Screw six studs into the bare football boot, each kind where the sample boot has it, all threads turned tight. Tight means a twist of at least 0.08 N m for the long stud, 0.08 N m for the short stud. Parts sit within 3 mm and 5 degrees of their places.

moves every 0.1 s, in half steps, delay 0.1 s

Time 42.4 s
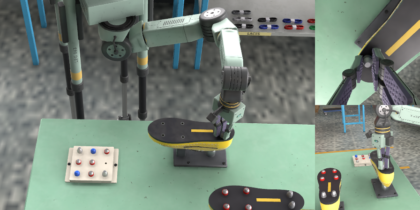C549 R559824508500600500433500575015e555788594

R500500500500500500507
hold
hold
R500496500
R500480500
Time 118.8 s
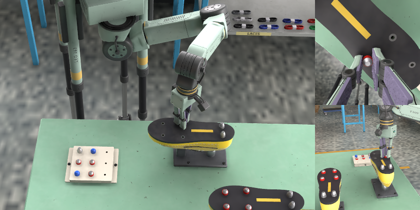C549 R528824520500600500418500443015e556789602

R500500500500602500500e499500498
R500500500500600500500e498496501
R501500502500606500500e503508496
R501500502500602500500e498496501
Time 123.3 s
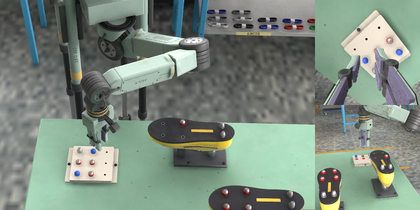C549 R459835501500600500438500422025e533786549

R480564496500464500500
R494548496498472501500
R499528498499484503500
R500512500
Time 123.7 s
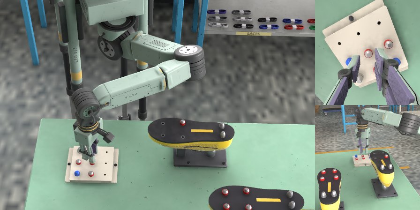C549 R455847500500600500458500409025e532788547

R501504502500498500500
R500500500
hold
R502506499
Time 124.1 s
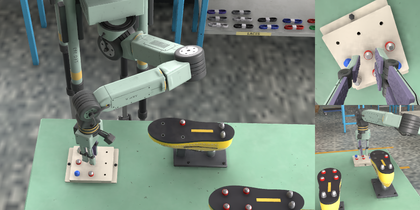C549 R455848500500600500459500409025e532788547

R502520499
R499528498
R497526499
R500520500
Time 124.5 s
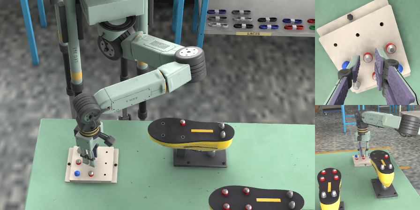C549 R455852500500600500459500409025e532790546

R501512502
hold
R500502500
R500500500500500500483
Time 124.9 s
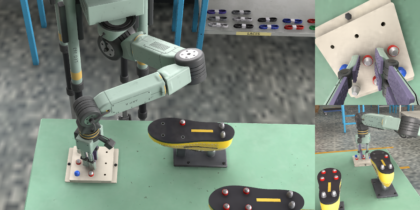C549 R455854500500600500459500409025e532790546

R500500500
R500500500
hold
hold
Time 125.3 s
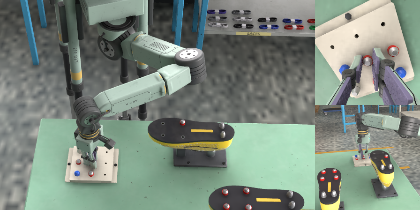C549 R455854500500600500459500409016e532790546

hold
hold
hold
R500480500
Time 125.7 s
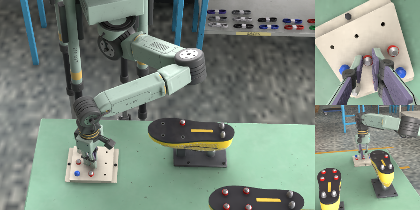C549 R455854500500600500459500409015e532790546

R502456499500498500500
R509426500498484501500e505488511
R521410503500468500500e510492515
R542406504500462500500e515478530
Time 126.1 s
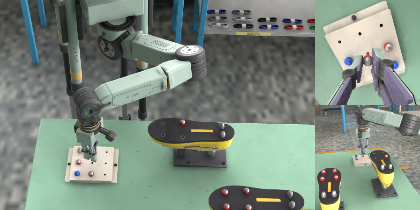C549 R457840500500600499470499405015e533787549

R558412505502460499500e520466544
R577420506502458499500
R586434506502460499500
R590446506500460500500
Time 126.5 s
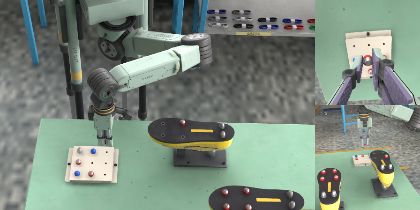C549 R472823501500600500499500400015e538781560

R597452507500460500500
R600460508502460499500
R605466508502460499500e524492557
R605474508502462499500e522498554
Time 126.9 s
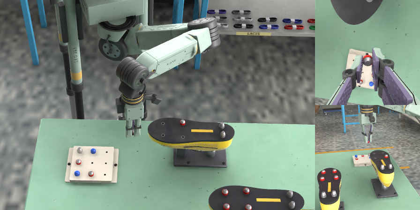C549 R493814503499600500528500404015e544777574

R606480510501462497500e520498553
R607488509499460498500
R606494507499460498500
R595504506500460500500
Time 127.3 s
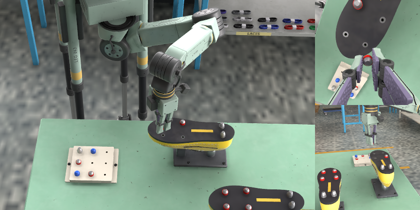C549 R515811505499600500554500416015e548777585

R577514506502462499500
R551522504501468497500
R528522502499478498500
R512514501499488498500
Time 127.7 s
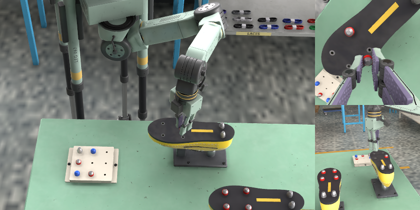C549 R527815506500600500572500431015e550778590

hold
R500500500500500500500
hold
R498502501
R497512499500496500500
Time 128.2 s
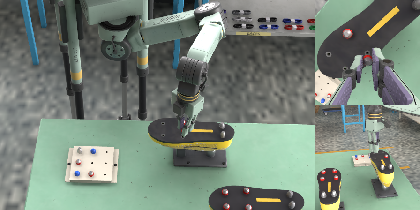C549 R528816506500600500573500432015e550778590

R497522499500490500500
R500528500500488500500
R500526500500490500500
R500520500e506514499
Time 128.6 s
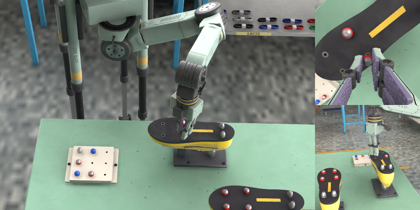C549 R528820506500600500578500437015e551779591

R500514500500498500500
R500510500
R500508500500502500500
R500504500500522500500
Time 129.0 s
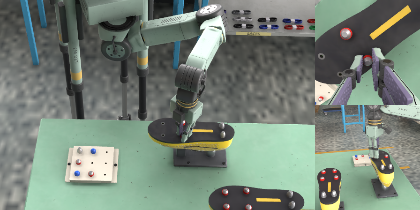C549 R528823506500600500578500438015e552781591

R500502500500546500500
R500502500500574500500
R500502500500596500500
R500502500500606500500
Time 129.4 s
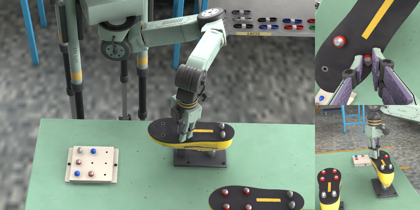C549 R528823506500600500540500408015e553786589

R500502500500608500500e507524492
R500502500500610500500e504512494
R500502500500610500500e500498500
R500502500500610500500e500498500
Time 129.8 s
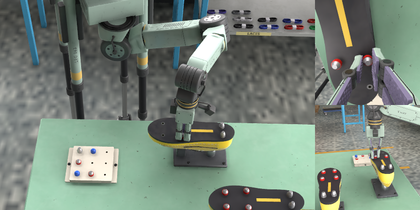C549 R528823506500600500464500407015e554788588

R500502500500610500500e501504497
R500502500500608500500e499498498
R500502500500606500500
R500502500500606500500e498498501
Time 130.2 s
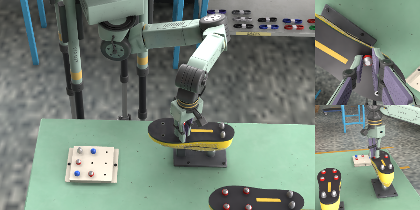C549 R528823506500600500408500460015e555789588

R500502500500608500500
R500502500500608500500e499498498
R500502500500606500500e499496498
R500502500500606500500e499498498
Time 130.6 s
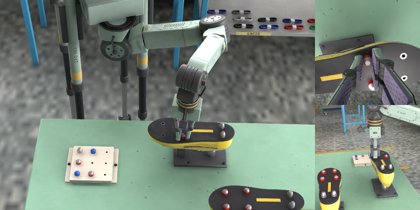C549 R528823506500600500407500536015e554789588

R500502500500608500500e499498498
R500502500500610500500
R500502500500606500500e500500500
R500500500500608500500e498496501
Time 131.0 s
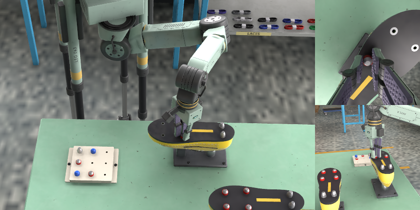C549 R528823505499600500460500591015e554789587

R500500500499608498500e496488504
R500502500500608500500e500500500
R500502500500608500500e500500500
R500500500500606500500e501500502
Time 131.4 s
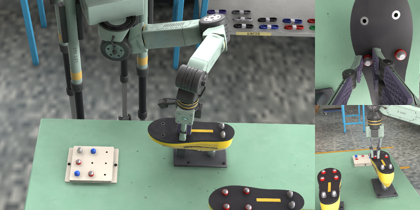C549 R528823505500600500527500596015e554788588

R500500500500608500500e502506499
R500500500500608500500e501500502
R501500502500606500500
R501500502498606501500e506520495
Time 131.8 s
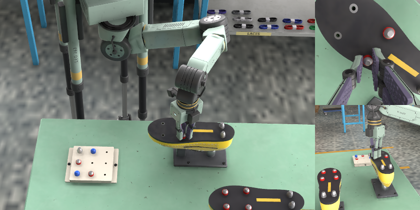C549 R528823506500600500591500541015e554789587

R501500502500602500500e501502502
R500500500500562500500e496486506
R500500500500524500500
hold
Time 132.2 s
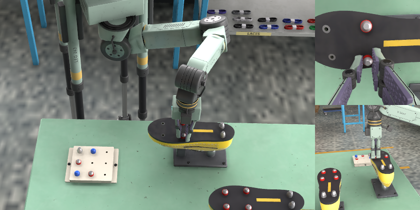C549 R528823506500600500600500493015e554789588

hold
R500500500500476500510
R502500499500450500507
R500500500500424500500
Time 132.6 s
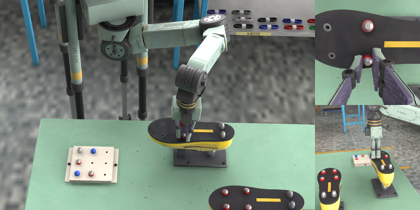C549 R528823506500600500600500510021e554788588

R500500500500402500500
R500500500500390500500e484458517
R500500500500388500500
R500500500500388500500e495486507
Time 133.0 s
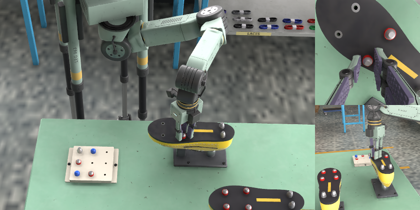C549 R528823506500600500565500576022e551780591

R502500499500390500500e501498502
R502500499500390500500e502504499
R500498500500390500500e504508498
R500500500500390500500e502504499
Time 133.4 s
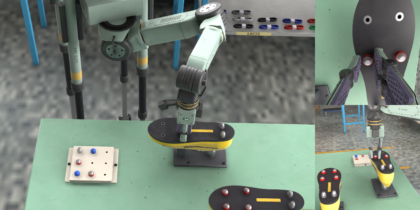C549 R528823506500600500491500600022e551781591

R500502500500386500500e500500500
R500500500500388500500e498498501
R500500500500390500500e500500500
R500500500500390500500e498496501
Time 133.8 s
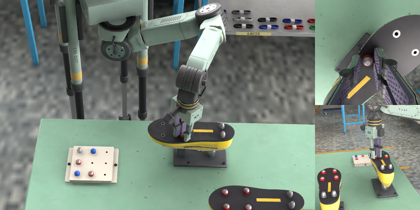C549 R528823506500600500428500569022e551780591

R500500500500388500500e500500500
R500500500500388500500e500498500
R500500500500388500500e504508498
R501500502500388500500e500498500
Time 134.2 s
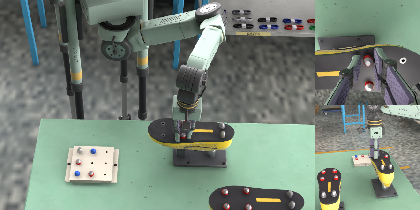C549 R528823506500600500401500485022e551780591

R501500502500388500500e502504499
R500500500500390500500e498494501
R500500500500388500500e499502498
R500500500502388499500e496494502
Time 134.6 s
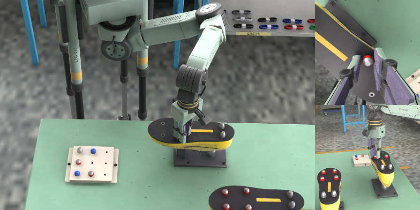C549 R528823506500600500435500424022e551780591

R500500500500388500500e501502497
R500498500500388500500e502502499
R498500501500386500500e504506498
R498500501500390500500
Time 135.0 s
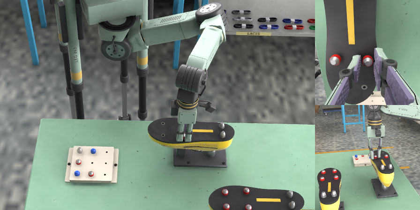C549 R528823506500600500521500402022e551780591

R500500500500394500500e488476508
R500500500500410500500e496494502
R500500500500440500487e504510498
R500500500500486500500
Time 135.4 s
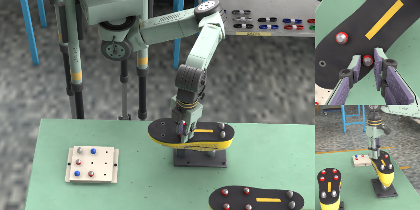C549 R528823506500600500572500431022e550778592

R500500500500534500500
R500500500500572500500
R500500500501596502500
R500500500501608502500
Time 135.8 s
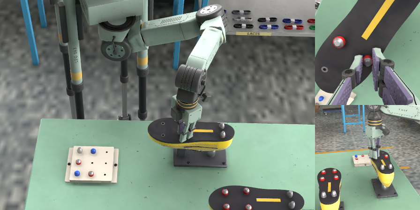C549 R528823506500600500540500408015e553783590

R500500500500608500493
R500500500500606500500e507522492
R500500500500608500500e504512496
R500500500500608500500e504508498
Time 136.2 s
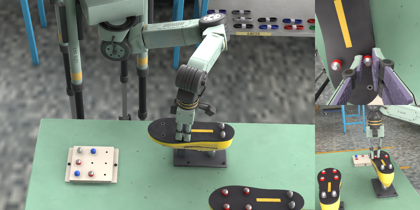C549 R528823506500600500463500407015e554788588

R500500500500608500500e499496503
R500500500500608500500
R500500500500608500500e499498503
R500500500500608500500
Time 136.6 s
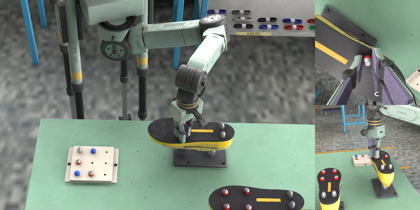C549 R528823505500600500408500460015e554789588

R501500502500608500500e501500502
R501500502500610500500e500498500
R501500502500606500500e500500500
R501500502500608500500e500500500
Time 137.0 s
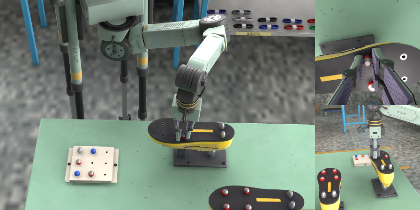C549 R528823505500600499404500528015e554789588

R501500502502606499500
R501500502502608499500e498496501
R503500501500608500500e498496501
R503500501500606500500e497490504
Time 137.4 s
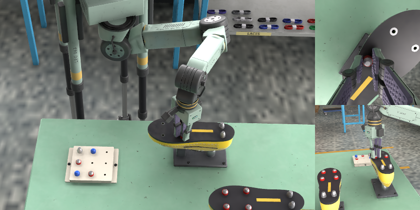C549 R528823505500600500459500591015e554789588

R503500501500608500500e499498498
R503500501500608500500e500498500
R502500499500610500500e499500498
R502500499499608498500e501504497
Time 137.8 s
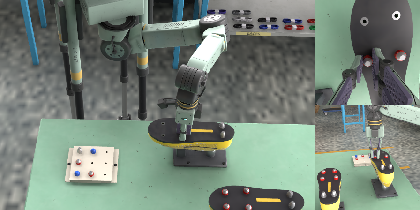C549 R528823506499600500536500593015e554788588

R502500499499608498500e500500500
R502500499500608500500e501504497
R502500499500606500500e498496501
R502500499499608498500e500502500
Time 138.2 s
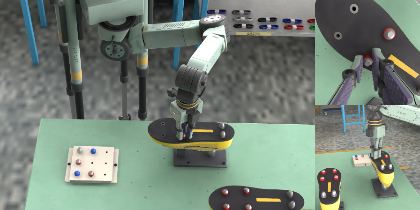C549 R528823506499600500591500541015e554789588

R502500499499602498500
R502500499500564500500
R502500499500526500500
hold
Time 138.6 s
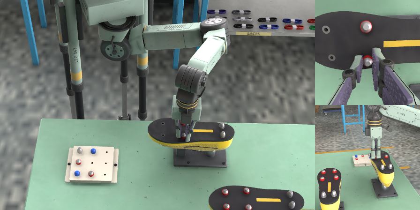C549 R528823506500600500600500493015e555791587

hold
R502500499500476500510
R502500499500450500506
R500500500500422500500
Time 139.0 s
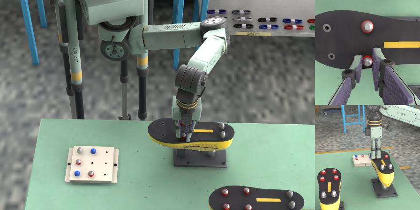C549 R528823506500600500600500509021e555790587

R499500498500400500500e490462516
R499500498500392500500
R500500500500390500500
R500500500500390500500
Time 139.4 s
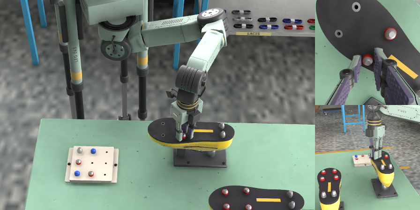C549 R528824505500600500566500576021e552782590

R500498500500390500500e494486505
R500500500500388500500e497496504
R502500499500388500500e503506501
R502500499500388500500e499496503
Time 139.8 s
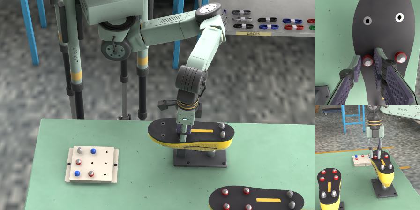C549 R528823506500600500490500600021e551780591

R500500500500388500500e500500500
R501500502500390500500e504508498
R500500500500390500500e502504499
R500500500500388500500e500500500
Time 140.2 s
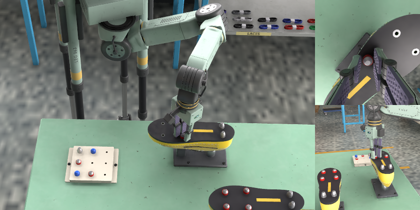C549 R528823506499600500428500569021e551781591

R500500500500388500500e498496501
R500500500500390500500e500500500
R500500500500388500500e498496501
R500500500500388500500e500500500
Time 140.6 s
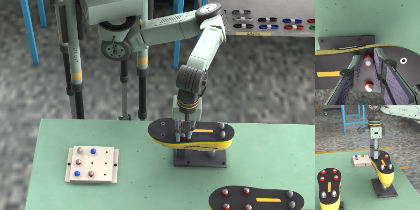C549 R528823505500600500401500485021e551780591

R501500502500388500500e500498500
R501500502500390500500e504508498
R500500500500388500500e498498501
R498500501500388500500e501502497
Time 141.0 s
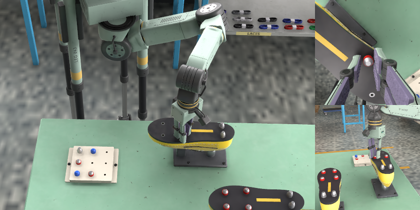C549 R528823506500600500443500418021e551780591

R498500501500390500500e498494501
R500500500500388500500e501502497
R500500500500386500500e496494500
R500500500501390502500e499502498
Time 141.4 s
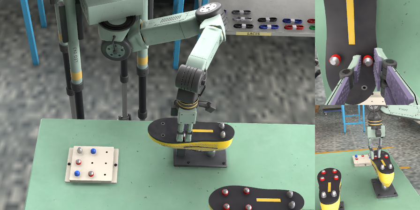C549 R528823506500600500521500402021e551780591

R500500500501392502500e498494501
R500500500500412500500
R500500500500438500487
R498500501500488500500
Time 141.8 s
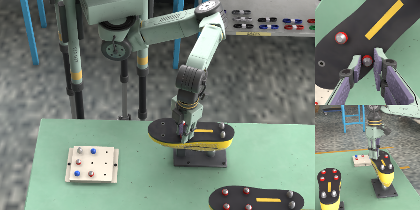C549 R528823506500600500575500434020e550777592

R500500500500534500500
R500500500500572500500e513532491
R500500500500596500500
R500500500500606500500
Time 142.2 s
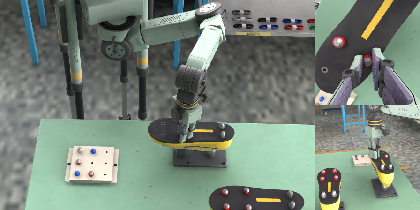C549 R528823506500600500539500408015e552782591

R500500500500606500500
R500500500500606500500
R500500500500608500500e507522492
R500500500500610500500e503510496
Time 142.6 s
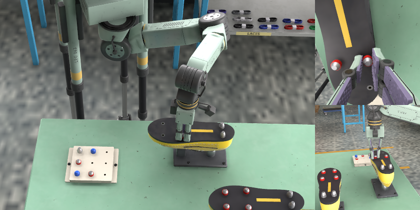C549 R528823506500600500473500404015e554787589

R500500500500608500500e503508496
R500500500500606500500e500498500
R500500500500608500500
R500500500500608500500e498496501
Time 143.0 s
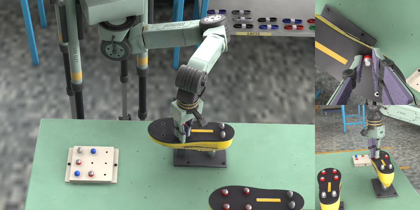C549 R528824506500600500408500461015e555789588

R500500500500606500500e498498501
R500500500500606500500e497490504
R500500500500610500500
R500500500500608500500e500498500
